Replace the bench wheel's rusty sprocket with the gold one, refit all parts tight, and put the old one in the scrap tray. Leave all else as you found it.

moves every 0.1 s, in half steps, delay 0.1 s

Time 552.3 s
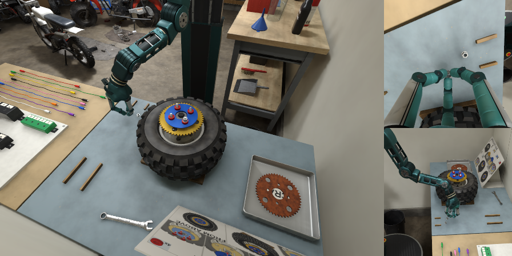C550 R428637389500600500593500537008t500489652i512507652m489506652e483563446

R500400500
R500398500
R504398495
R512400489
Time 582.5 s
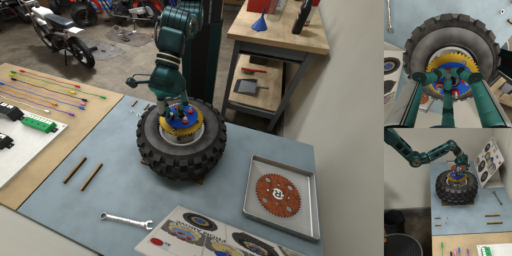C550 R484598347500600499541501591011t500487653i511507654m487508652e498557427

R500500500502592501500t500519489i476486482m524486484
R501500498502606501500
R501500498500608500500i477487483
R501498498499608502500
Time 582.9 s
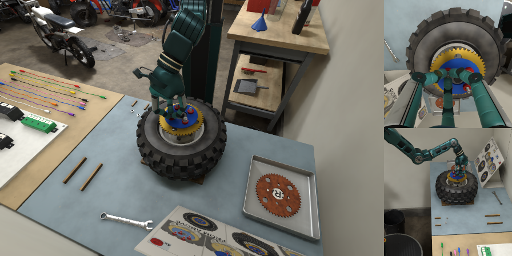C550 R484598347501600500585499552007t500488652i510506652m489506652e502552421

R501498498502610501500
R500498497502610501500
R500498497500604500500
R500498497500580500500
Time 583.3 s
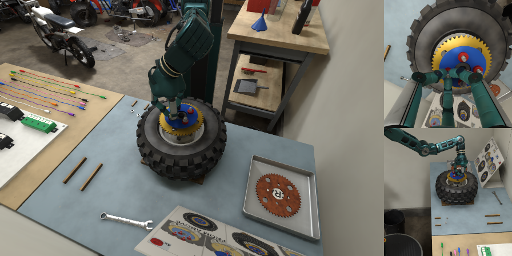C550 R484598347500600500596500472007t500488652i510506652m489506652e502540408

R498498499501552498500
R498498499501528498500
R498498499498514499500
R498498499498506499500
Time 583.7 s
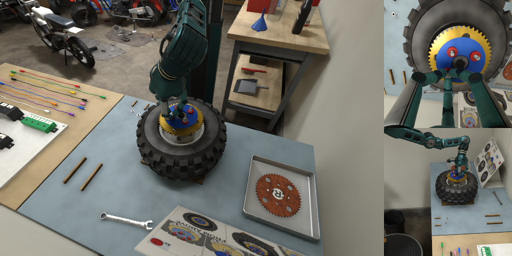C550 R484598347499600501575501434007t500488652i510506652m489506652e501527400

hold
hold
R498498499498496499500t500514492i482490488m517490489
R498498499500490500500t500505498i493496497m506496497
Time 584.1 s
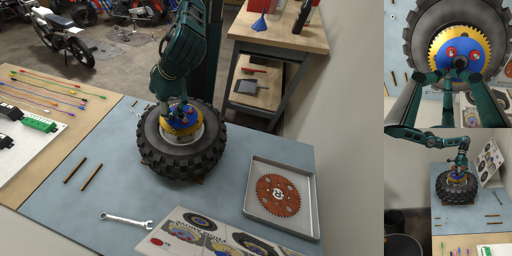C550 R484598347500600500573500432007t500488652i510506652m489506652e500527400

R500500497500478500500t500499500i501500500m499500500
R500500497498464499500t500499500m499501500
R500500500498434499500t500498500i501500499m498501500
R500502500500406500500t500498499i501500499m498501500
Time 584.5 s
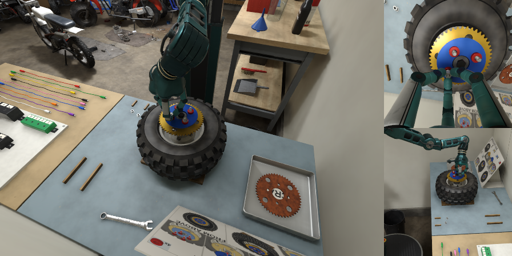C550 R484598347500600500583500445011t500486653i512507653m488507652e501532403

R502502501500396500500t500495499i504502499m495503500
R502500501500394500500t500494500i505503499
R499500502500394500500t500496500
R497502503500394500500i502501500
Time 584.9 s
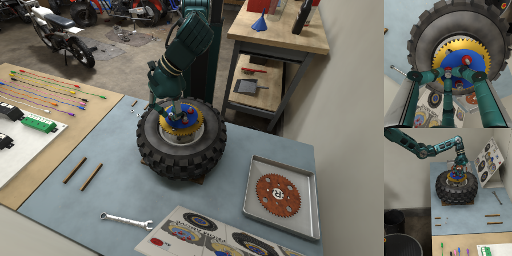C550 R484598347501600500599499517020t500481652i516509652m485509652e503547415

R499502502499392502500
R499500502499398502500
R500500500498424499500
R500500500498450499500
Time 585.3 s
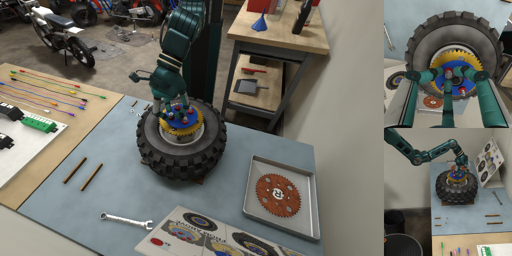C550 R484598347500600500556500583024t500480652i518510652m483510652e500555425

R499502502500472500500
R499502502500486500500
hold
hold
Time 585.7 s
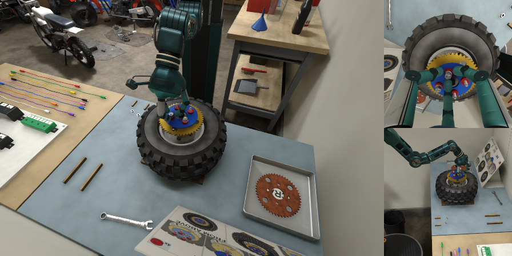C550 R484598347500600500533500594024t500480652i518510652m483510652e498557427

R500498500500502500500t500502500i498499500m502499500
R500498500501504498500t500504500i496498500m504498500
R501500498501504498500
R500502500500504500500t500504500i496498500m504498500
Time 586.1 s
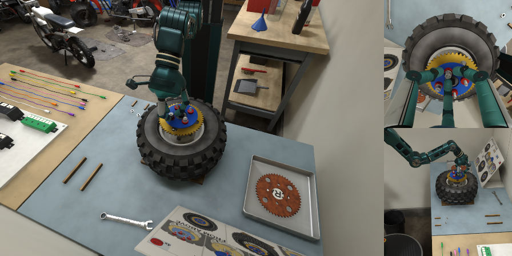C550 R484598347500600500534500594020t500482652i516509652m485509652e498557427

R500500500500506500500t500504500i496498500m504498500
R502500501500506500500t500504500i496498500m501499500
R500500500500512500500t500504500i496498500m499500500
R500500500500526500500t500500499i498499499m502499499
